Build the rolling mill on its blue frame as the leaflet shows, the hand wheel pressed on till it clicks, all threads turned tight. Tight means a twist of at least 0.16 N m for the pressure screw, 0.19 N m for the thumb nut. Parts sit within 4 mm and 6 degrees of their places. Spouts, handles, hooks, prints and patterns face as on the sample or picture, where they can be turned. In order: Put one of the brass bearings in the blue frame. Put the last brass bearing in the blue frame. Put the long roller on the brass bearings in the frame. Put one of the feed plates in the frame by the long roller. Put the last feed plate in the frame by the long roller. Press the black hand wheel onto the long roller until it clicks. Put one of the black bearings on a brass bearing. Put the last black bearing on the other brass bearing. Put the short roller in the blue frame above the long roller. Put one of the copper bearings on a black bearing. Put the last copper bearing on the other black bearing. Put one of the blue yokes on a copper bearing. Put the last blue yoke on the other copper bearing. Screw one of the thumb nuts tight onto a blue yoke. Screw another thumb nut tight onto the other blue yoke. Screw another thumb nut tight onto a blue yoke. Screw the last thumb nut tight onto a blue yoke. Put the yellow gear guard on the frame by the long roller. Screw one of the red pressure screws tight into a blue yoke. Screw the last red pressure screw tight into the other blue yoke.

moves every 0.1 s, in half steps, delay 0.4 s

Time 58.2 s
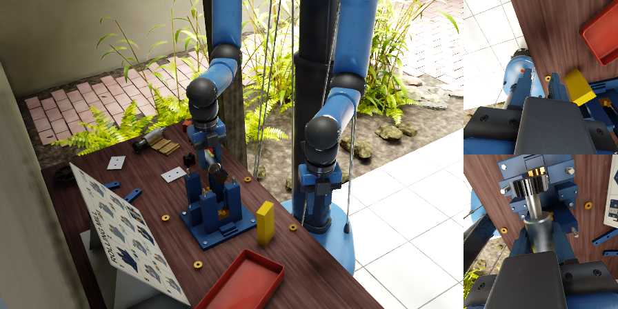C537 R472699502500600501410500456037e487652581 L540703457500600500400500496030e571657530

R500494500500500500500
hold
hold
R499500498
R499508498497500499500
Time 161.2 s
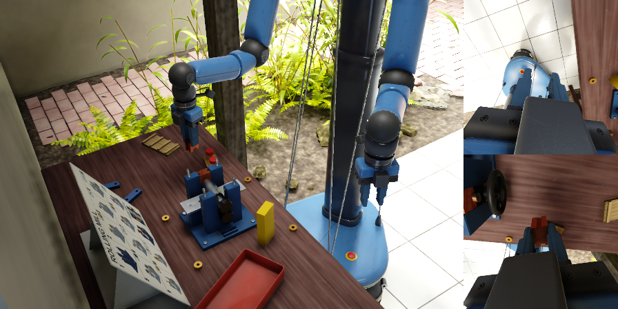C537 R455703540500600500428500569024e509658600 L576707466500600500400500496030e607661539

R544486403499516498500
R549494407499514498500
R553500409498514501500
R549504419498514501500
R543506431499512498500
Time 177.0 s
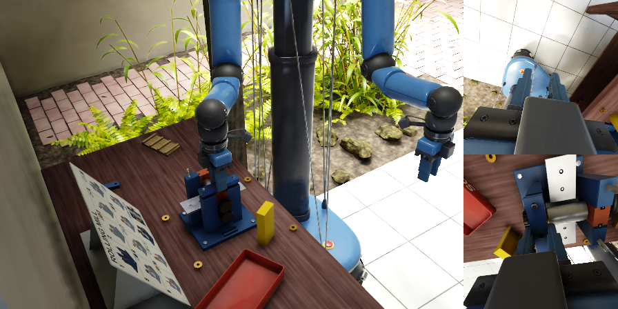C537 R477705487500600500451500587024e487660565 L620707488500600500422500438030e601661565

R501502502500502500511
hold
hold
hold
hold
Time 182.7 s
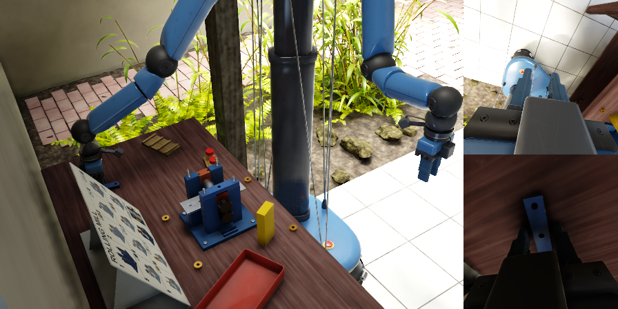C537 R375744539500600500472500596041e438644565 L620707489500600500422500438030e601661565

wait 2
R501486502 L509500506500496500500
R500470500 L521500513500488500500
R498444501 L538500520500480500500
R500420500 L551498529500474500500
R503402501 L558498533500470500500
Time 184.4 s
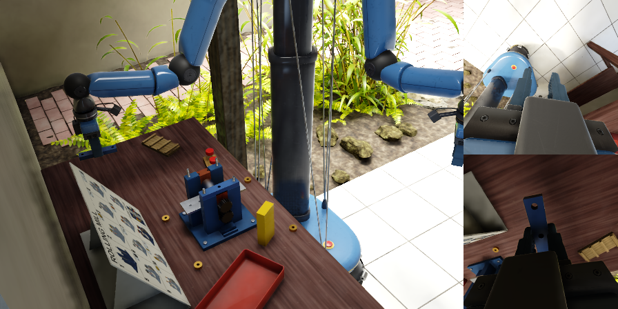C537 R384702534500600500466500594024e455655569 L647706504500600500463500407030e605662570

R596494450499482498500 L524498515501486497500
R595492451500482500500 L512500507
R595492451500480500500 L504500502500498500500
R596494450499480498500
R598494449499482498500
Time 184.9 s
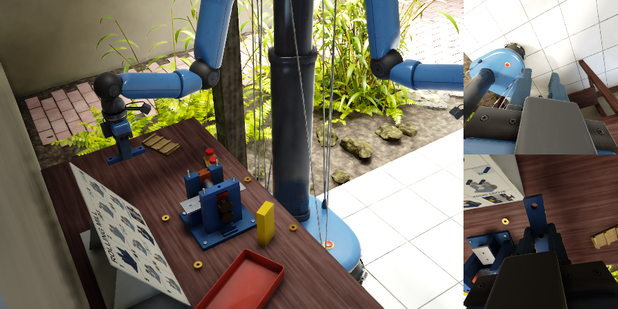C537 R410698520500600500450500587024e470659570 L662706512500600500490500401030e609661570

R596492450499482498500
R596492450499480498500
R598494456500480500500
R602494465500482500500
R604498486499482498500
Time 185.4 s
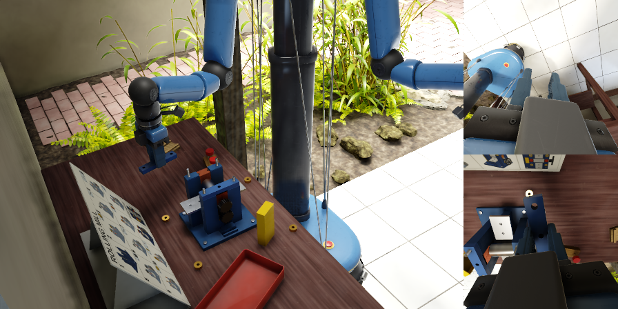C537 R437697507500600500436500577024e479661570 L664706513500600500493500400030e609661570

R605502509499480498500
R598508535499482498500
R589510558501484497500
R581512571502486499500
R577514576500486500500
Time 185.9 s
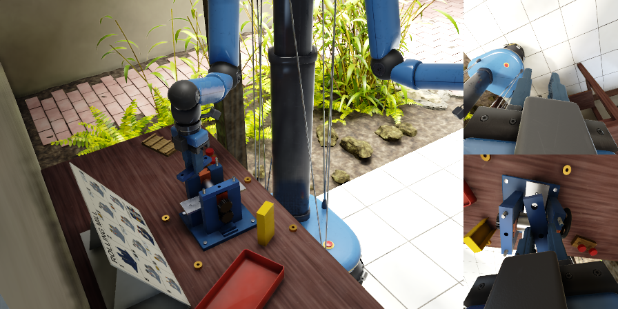C537 R464695497500600500423500564024e484661570 L664706513500600500493500400030e609661570

R573520576499488498500
R569524574501488497500
R561534565502490499500
R548544550500492500500
R529542529
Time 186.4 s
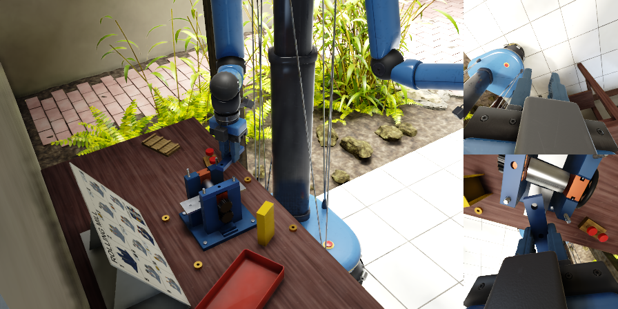C537 R488698512500600500414500551024e489663588 L664706513500600500493500400030e609661570

R513532513501498497500
R505518504
hold
hold
hold
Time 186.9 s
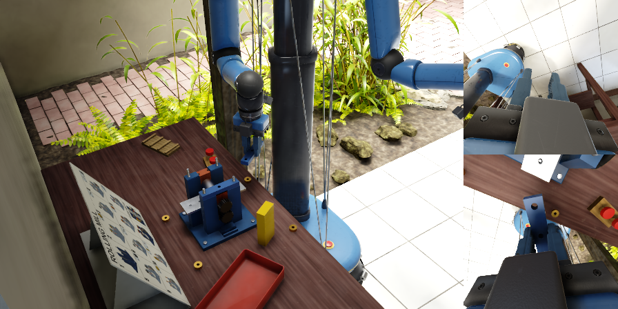C537 R502708527500600500410500544024e485661604 L664706513500600500493500400030e609661570

B500501498
B500501493
B500501485
B501501476
B501501468
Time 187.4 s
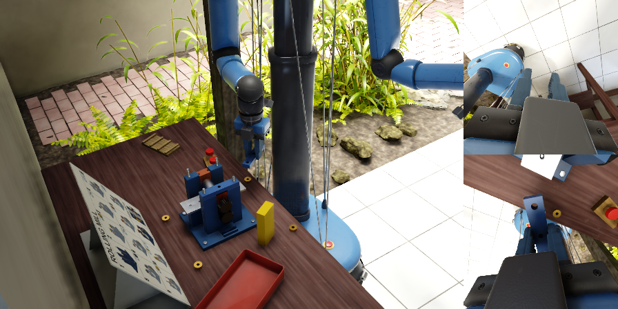C537 R503710528501600500410501544024e485661605 L664706513500600500493500400030e609661570

B501502460
B501502453
B501503447
B502503441
B502503436
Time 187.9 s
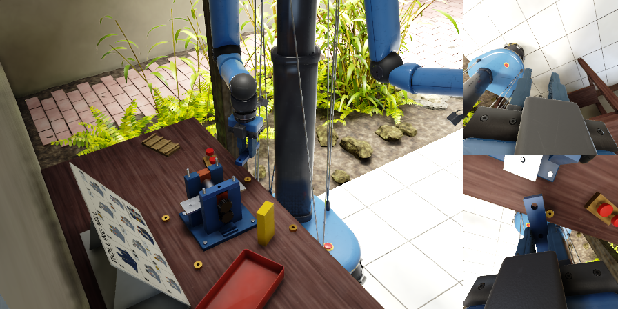C537 R497710531501600500414501552024e485661609 L656706503500600500484500401030e607661565

B502503431
B502503427
B502504423
B502504421
B502504419
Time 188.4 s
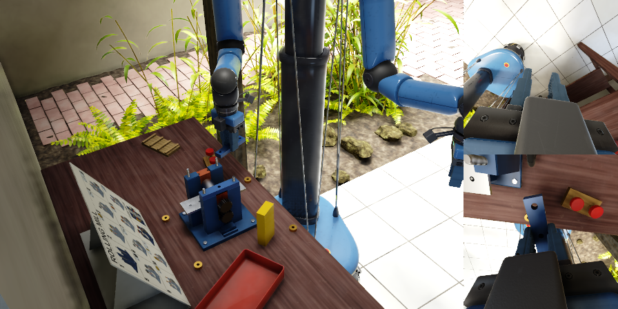C537 R484710542501600500428501569024e489661620 L632706479500600500463500407030e599661552

B502504419
B502504419
B503504419
B503504421
B502504424
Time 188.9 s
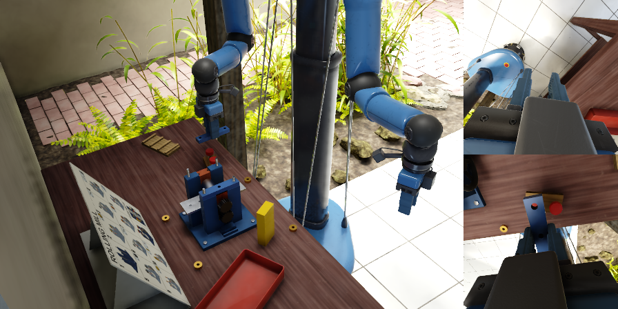C537 R469710561501600500452501588024e498661634 L593706457500600500437500422030e583661537

B502503427
B502503431
B502503435
B501503441
R500498500 B501502448
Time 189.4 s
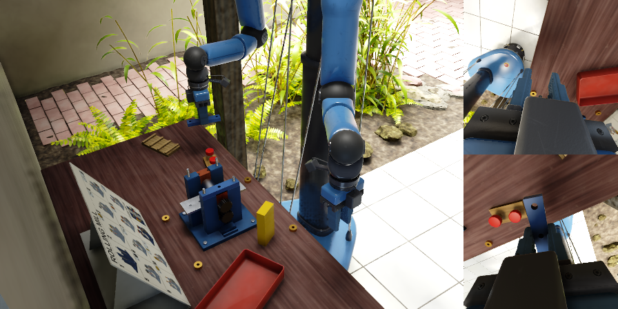C537 R462710584501600499480501598024e511661645 L548706448500600500417500445030e563661526

B501502454
B501502461
B501502468
B501501476
B501501484
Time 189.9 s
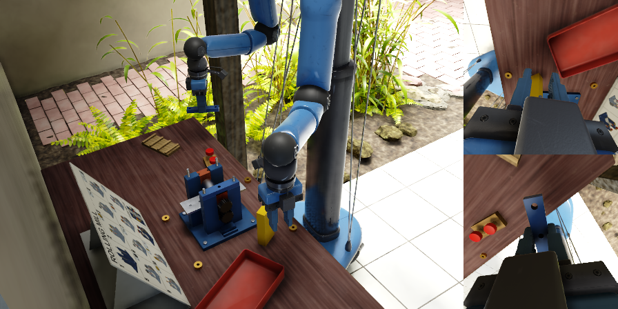C537 R461710602500600499503501600024e523661651 L514706450500600500406500465030e545661523

B500500493
hold
hold
hold
hold
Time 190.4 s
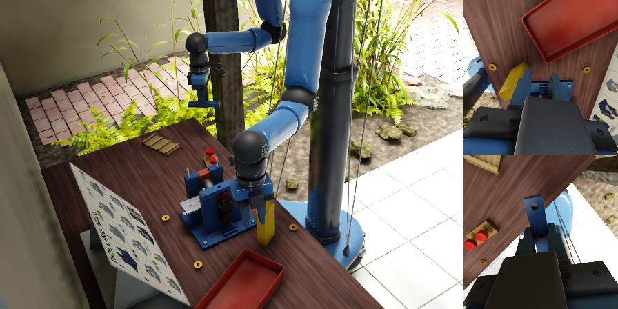C537 R461710610500600499513501599024e528661652 L499706453500600500403500475030e536661523

hold
R501496487500498500500
R501494473500496500500
R502492453500492500500
R503488433500488500500
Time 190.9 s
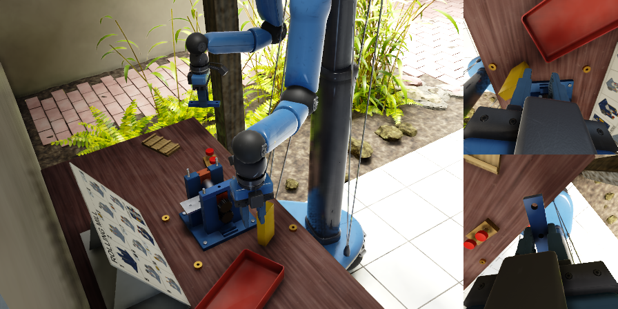C537 R461710610500600499513501599024e529661652 L500706453500600500403500475030e536661523

R503486414500484500500
R504484401500482500500
R504482398499482498500
R504482398499482498500
R505484400498480501500
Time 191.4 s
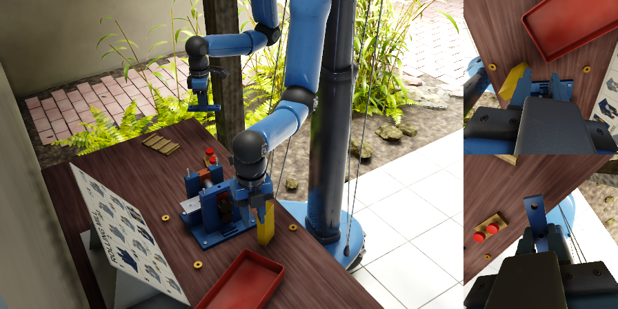C537 R462708598500600500505500600024e523662651 L499706453500600500403500475030e536661523

R505484400498480501500
R505482400499482498500
R504482398499482498500
R504482398498482501500
R504482398498482501500
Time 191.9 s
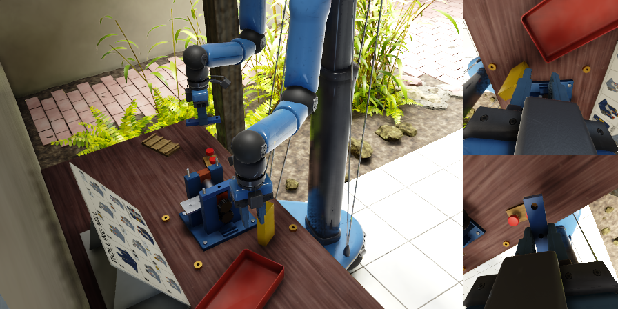C537 R463705570500600500487500599024e508663636 L499706453500600500403500475030e536661523

R504484398500482500500
R505484400500482500500
R504482401498482501500
R504484401498482501500
R503486411500484500500
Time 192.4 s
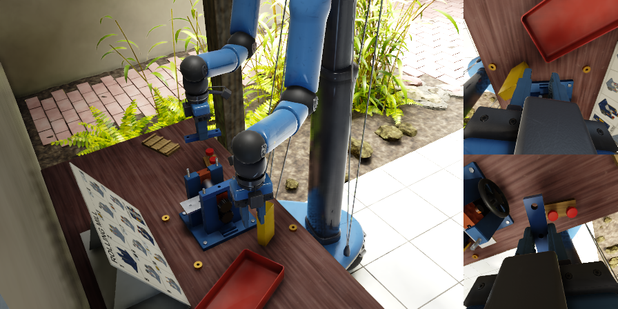C537 R464700542500600500470500595024e499658615 L499706453500600500403500475030e536661523

R503490426499486498500
R502498448497490499500
R501502468498494501500
R501502487
hold
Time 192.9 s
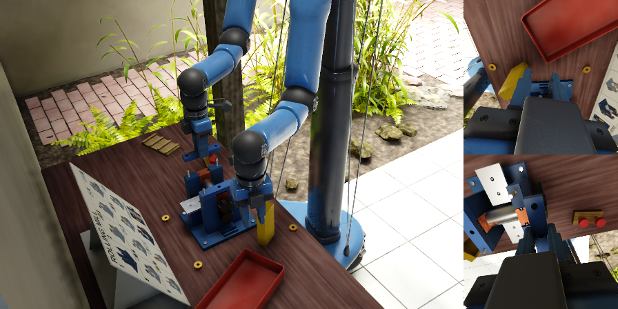C537 R465697516500600501455499589024e493645592 L499706453500600500403500475030e536661523

hold
hold
R498506501
R498514501497500499500
R500518500
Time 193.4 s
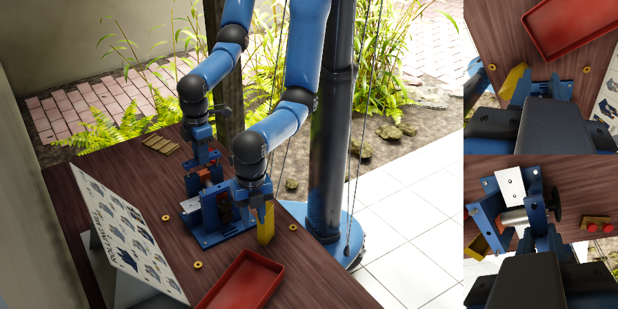C537 R465698509500600500451500587024e492640585 L499706453500600500403500475030e536661523

R501520502
R501522502
R500524500
R500520500
R500514500
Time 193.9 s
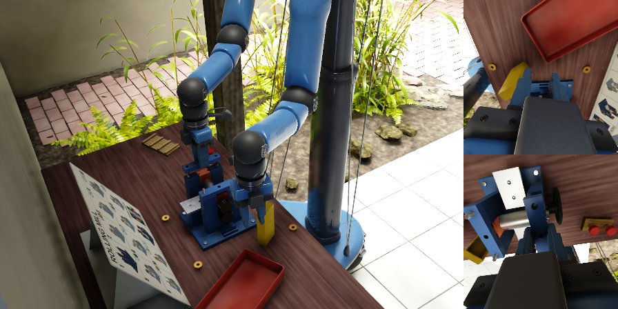C537 R465701509500600499451501587024e492640585 L499706453500600500403500475030e536661523

R501508502
hold
hold
R500504500501500502511
hold
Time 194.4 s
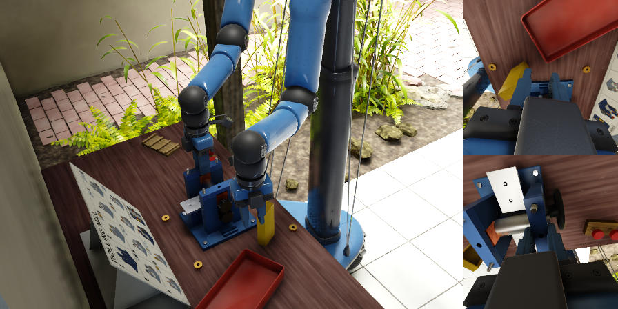C537 R465707510501600499451501587024e492640585 L499706453500600500403500475030e536661523

hold
hold
hold
hold
hold
hold
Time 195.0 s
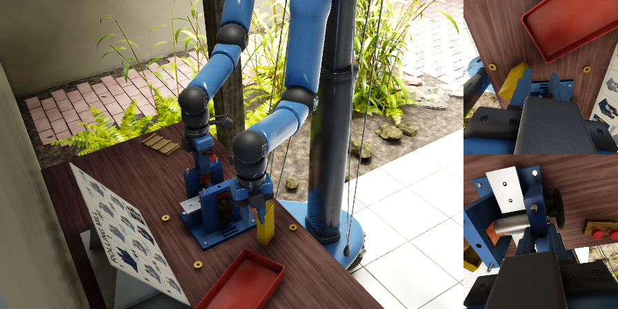C537 R465707510500600500451500587024e492639584 L500706453500600500403500475030e536661523

R501486502 L489496505500496500509
R499476503 L473494511500490500500
R498472504 L452490518500484500500
R496474512500498500500 L430486525500478500500
R489482534500494500500 L413482532500472500500
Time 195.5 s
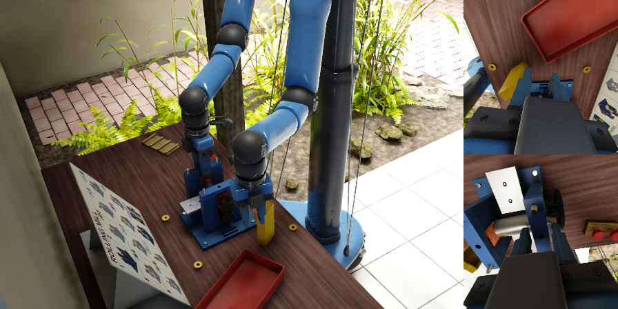C537 R465707510500600500451500587035e492639584 L499706453500600500403500474030e536661523

R482492555500492500500 L405480535500470500500
R476500576500488500500 L402480537500468500500
R472506588500486500500 L403484538501466502500
R472510595502486499500 L407500545501466502500
R471510597502486499500 L413518553501468502500
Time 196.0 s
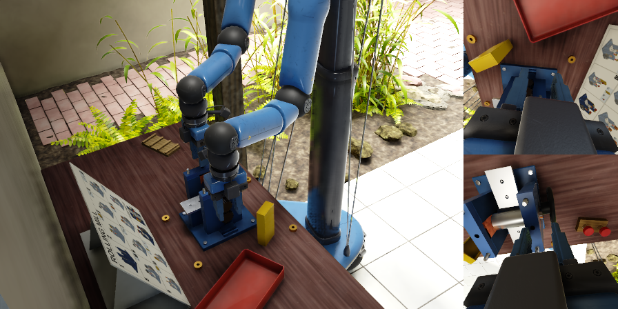C537 R463701515500600499449500586035e492643588 L482703460501600500411500455039e531660522

R470512595500486500500 L425538560499470503500
R471512594500486500500 L437552564498472501500
R472512595503486501500 L441558566500472500500
R471512594503486501500 L441558566501472502500
R473510585501488502500 L442558565501472502500
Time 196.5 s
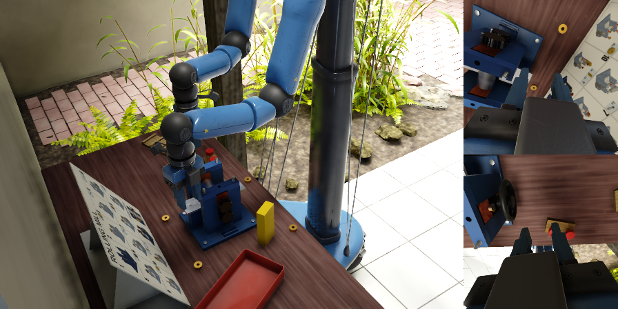C537 R456703540500600499438501579035e494654607 L456703472500600500428500430039e520657520

R477508570500490500500 L444560564501472502500
R485506549502492499500 L452562551499478503500
R490504531503494501500 L465562538499484503500
R496502515 L480550521501490502500
L493534507
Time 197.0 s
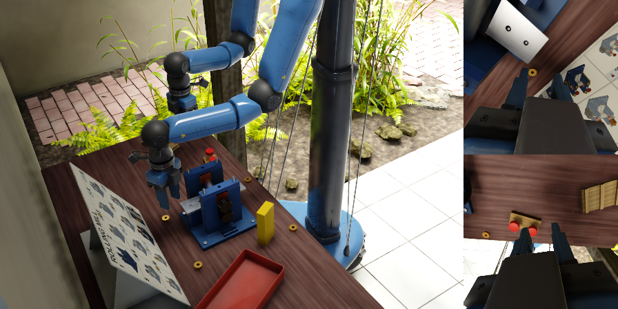C537 R448706564500600499429501570035e498660624 L440720491501600500449501414039e513656524

L498516501
hold
hold
hold
hold
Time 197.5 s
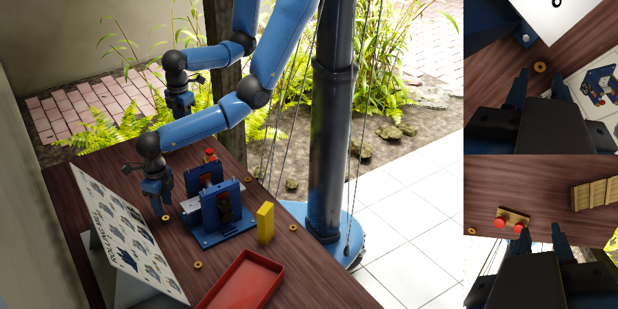C537 R446707570500600500426500568035e500661628 L433733498500600500459500409039e505653525

R500500500
hold
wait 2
L501510502
L501522502
L501534502499500498500
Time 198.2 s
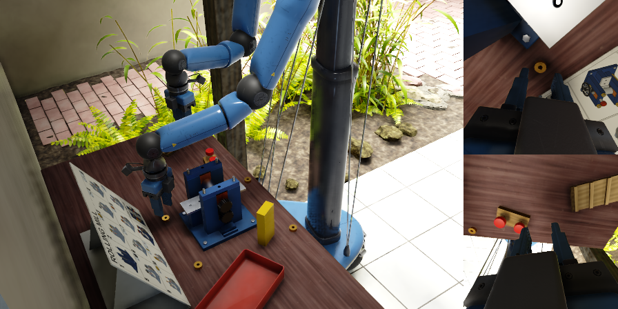C537 R446707570500600500426500568035e500661628 L433733498500600500459500409039e505653525

L500542500
L498536501
L500526500
L500512500
hold
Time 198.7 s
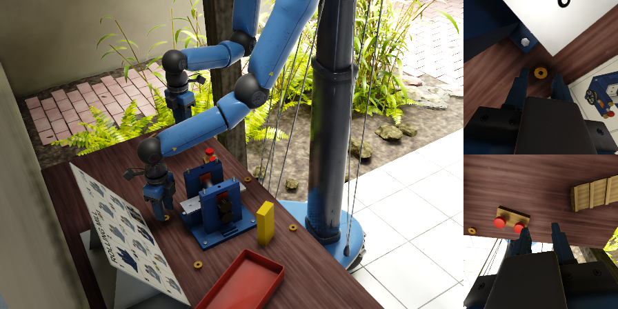C537 R446707570500600500426500568035e500661628 L433739498501600500459500409039e504652524

hold
L501500502500500500494
hold
L500500500
hold
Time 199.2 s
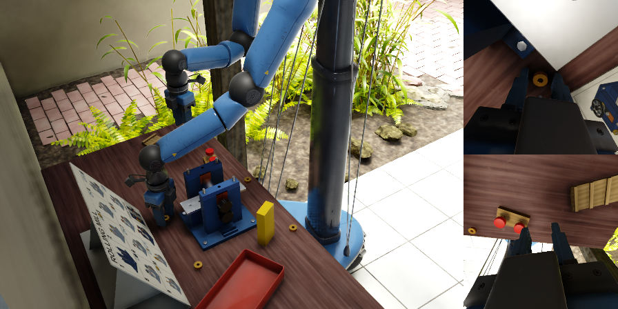C537 R446707570500600500426500568035e500661628 L433744498500600500459500409039e500650523

hold
L500498500500500500494
hold
L500500500500500500494
hold
L500500500500500500494
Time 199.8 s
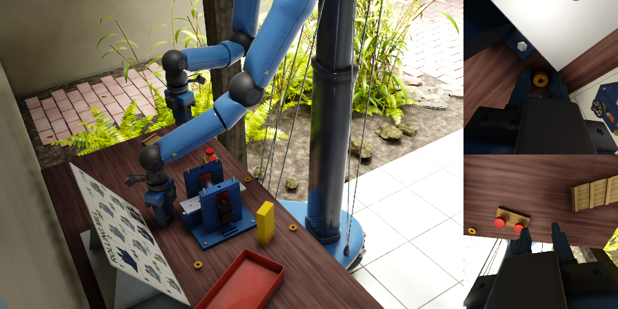C537 R446707570500600500426500568035e500661628 L433744498501600500459500409033e500650523

hold
L500500500500500500494
hold
hold
L500488500
